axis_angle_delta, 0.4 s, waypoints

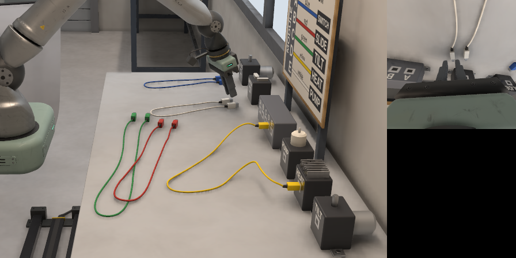R 669 185 57, 32 9 -94, -32 95 -2, 18. Base. Camera 410 -1505 643, 8 92 -39, 100 -8 3

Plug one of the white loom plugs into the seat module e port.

position: -0.5 1.5 -2.7; rotation: -0.95 -0.32 0.04 16.5
base: 0.0 0.0 0.0
